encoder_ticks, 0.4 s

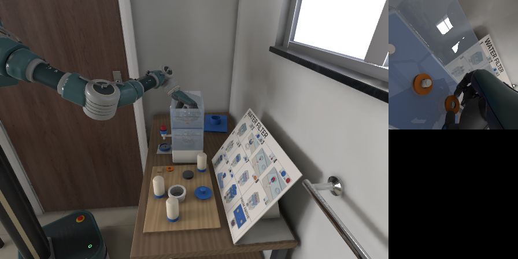R joints 54 40 -56 76 20 -93 59, 625 -352 195, -23 -27 -93, 76 -65 0, 16, tips 17 25 107, 17 68 108, 6 44 68, -10 42 60, -21 40 55. Torso joints 794. Base. Camera 138 -1043 628, 53 70 -49, 80 -60 0
2664,2505,1408,2915,2276,987,2721,16,17,25,107,17,68,108,6,44,68,-10,42,60,-21,40,55,794,0,0,2048

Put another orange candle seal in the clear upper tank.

2663,2502,1407,2910,2275,990,2722,12,17,27,106,18,64,107,6,44,68,-10,42,60,-21,40,55,794,0,0,2048
